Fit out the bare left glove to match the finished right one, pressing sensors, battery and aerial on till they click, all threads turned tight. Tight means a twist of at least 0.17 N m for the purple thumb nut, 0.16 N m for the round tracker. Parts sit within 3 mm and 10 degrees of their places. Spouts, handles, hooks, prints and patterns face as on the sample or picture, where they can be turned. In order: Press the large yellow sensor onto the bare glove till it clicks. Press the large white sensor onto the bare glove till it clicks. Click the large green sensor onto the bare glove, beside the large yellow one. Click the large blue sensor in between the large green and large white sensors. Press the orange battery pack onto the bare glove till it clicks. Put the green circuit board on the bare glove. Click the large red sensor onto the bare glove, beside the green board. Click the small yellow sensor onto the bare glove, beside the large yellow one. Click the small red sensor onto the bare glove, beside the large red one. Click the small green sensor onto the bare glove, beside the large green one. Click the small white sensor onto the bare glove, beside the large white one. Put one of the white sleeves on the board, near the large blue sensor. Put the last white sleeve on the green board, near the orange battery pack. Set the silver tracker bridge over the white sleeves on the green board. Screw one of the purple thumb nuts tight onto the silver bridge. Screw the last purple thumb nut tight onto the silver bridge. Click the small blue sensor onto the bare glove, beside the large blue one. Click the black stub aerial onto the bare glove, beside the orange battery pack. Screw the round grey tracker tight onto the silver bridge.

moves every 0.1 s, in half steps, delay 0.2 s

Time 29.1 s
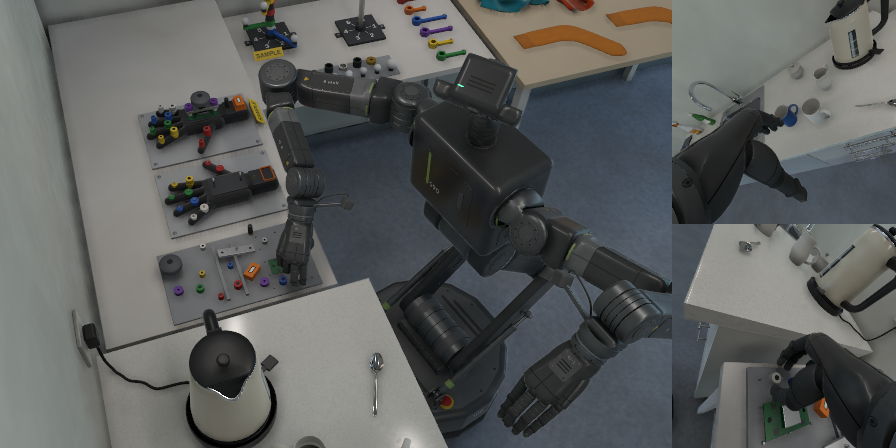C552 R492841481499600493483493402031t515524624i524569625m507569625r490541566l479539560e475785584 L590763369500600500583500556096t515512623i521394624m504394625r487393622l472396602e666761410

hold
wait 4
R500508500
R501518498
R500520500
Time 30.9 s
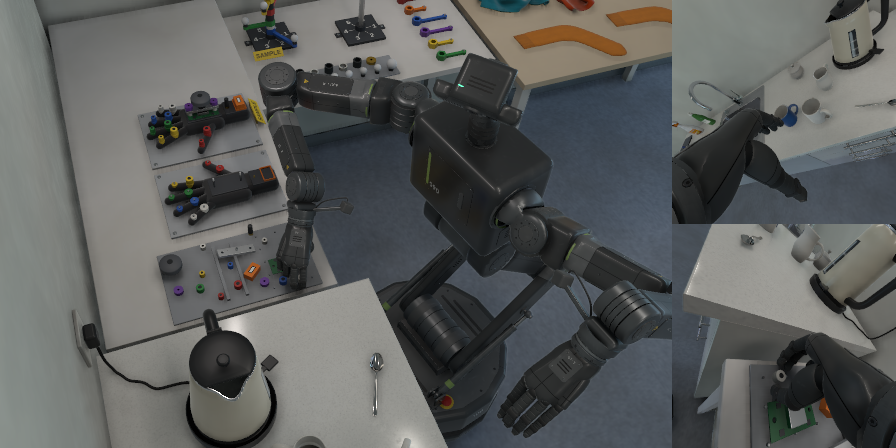C552 R492844481499600493483493402027t516525624i524567625m506567625r490541566l479539560e475787584 L590763369500600500583500556096t515512623i521394624m504394625r487393622l472396602e666761410

Rt499503500i500496500m500495500
Ri500496500m500495500
Rt500503500i500496500m500495500
Rt500503500i500496500m500495500
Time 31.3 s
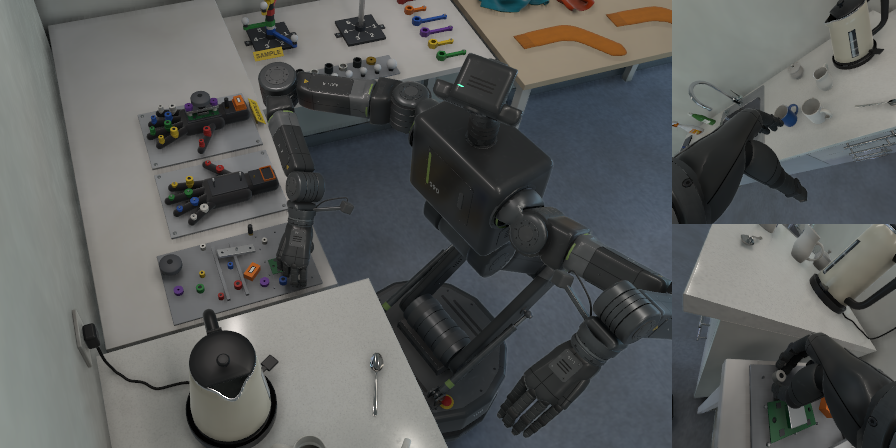C552 R492844481499600493483493402018t515529624i524562625m506560625r490541566l479539560e475787584 L590763369500600500583500556096t515512623i521394624m504394625r487393622l472396602e666761410

Rt500504500i500496500m500497500
Rt500499500i500496500m500500499
Ri500495500m500501499
Rt500505499i499499500m500497499r500500499
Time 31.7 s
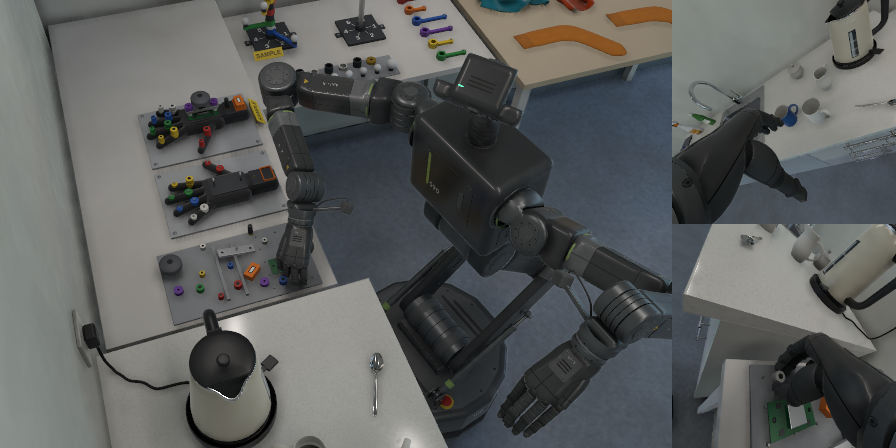C552 R492844481499600493483493402014t515529624i524558625m506558626r490541566l479539560e475787584 L590763369500600500583500556096t515512623i521394624m504394625r487393622l472396602e666761410

Rt501513497i499498498m500493498r500500497l500501498
Rm500494498l501500497
R499498502t501512497i499496498m500494498r500500497l501501497
R499486502i499495498m499493497r500500497l501501497
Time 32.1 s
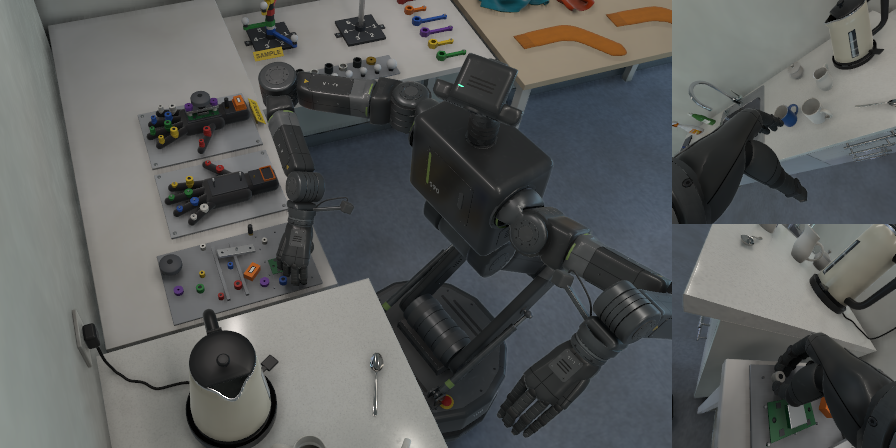C552 R492844481499600493483493402012t515531624i524558625m507557625r490541564l479539558e475787584 L590763370500600500583500556096t515512623i521394624m504394625r487393622l472396602e666761410

R497470503500496500500t501512497r500500497
R482448514500492500500r500500497l500500498e505464521
R466436528500490500500t501513496i499495499r500500497l500500498e510458540
R441442548500490500500m500493497l500500498e520468561
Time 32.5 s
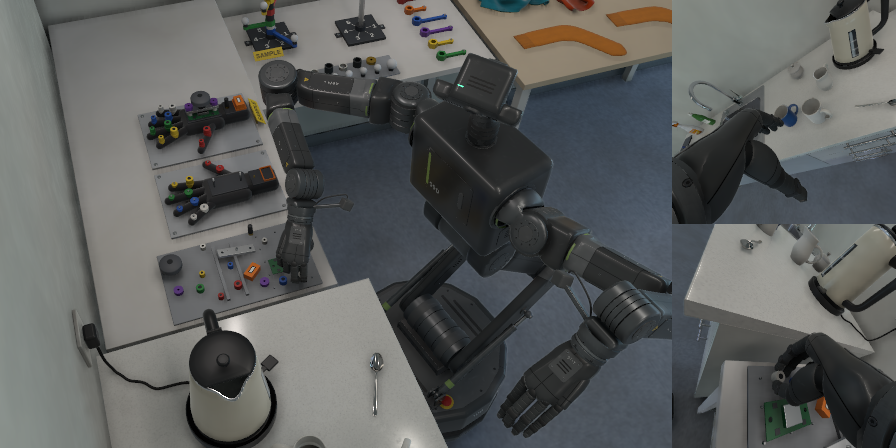C552 R491839482499600494485494401011t515531624i524558625m506557625r490541561l479540555e475784585 L590763369500600500583500556096t515512623i521394624m504394625r487393622l472396602e666761410

R423458563500490500500i499494498r500501497l500501498e526484568
R409474570498488499500t500513496m500492496l500501498
R407488572498488499500
R406496573500488500500t500514496r499501499l500501499
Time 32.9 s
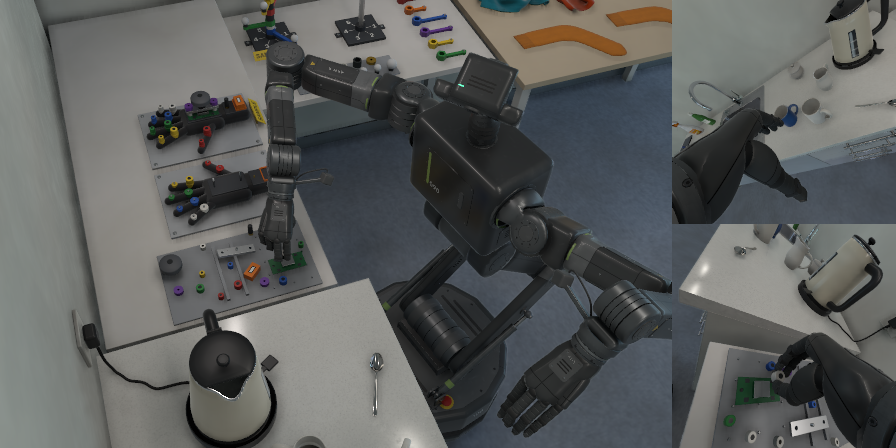C552 R478830493499600493492493401011t516531624i524558625m506557625r490541557l479541552e480780598 L590763370500600500583500556096t515512623i521394624m504394625r487393622l472396602e666761410

R406500573502488501500t500516495i499493498m499491496
R406500573500488500500r500501499
R406500573500488500500r500501499
R406500573500488500500e507502511
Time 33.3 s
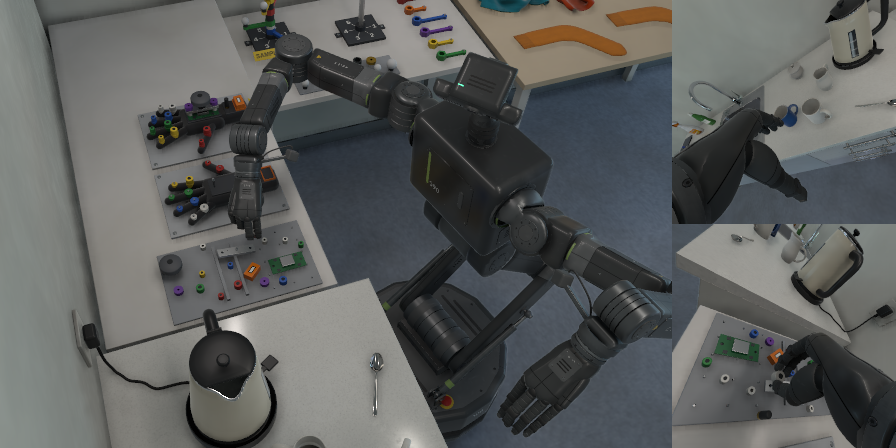C552 R459830507500600493500493400010t515531624i524557625m506556625r490542556l478542551e484783606 L590763370500600500583500556096t515512623i521394624m504394625r487393622l472396602e666761410

R408500572502488501500
R410498569501488503500
R418500563499488502500
R433506554500488500500
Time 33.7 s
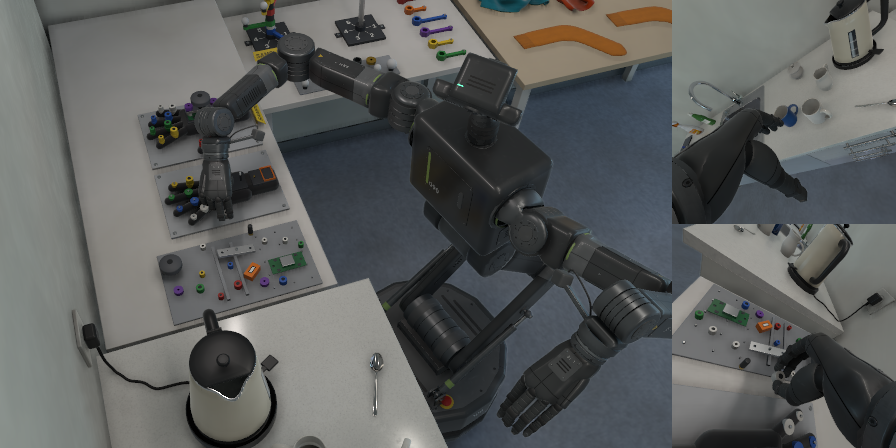C552 R441830521501600493508493401010t515531624i524557625m506556625r490543556l478542551e485783607 L590763370500600500583500556096t515512623i521394624m504394625r487393622l472396602e666761410

R448510542500488500500
R467514524502490501500
R485516511501492503500
R497512503
